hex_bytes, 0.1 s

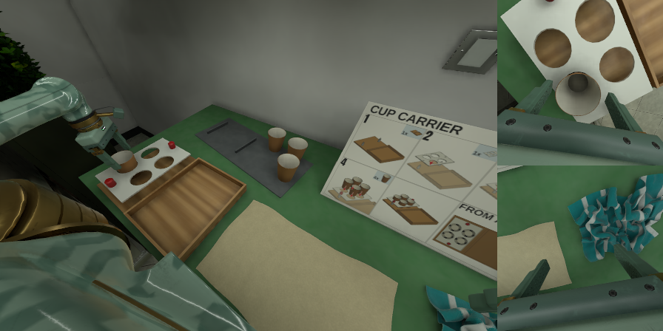R 392 316 -10, 0 100 0, 83 0 -56, 110. L -436 384 419, 15 99 4, 18 1 -98, 90. Base. Head 34 46. Camera 493, 0 72 70, 100 0 0

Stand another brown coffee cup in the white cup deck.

8008008008008008000009198357DB8008008002DC800800800800800
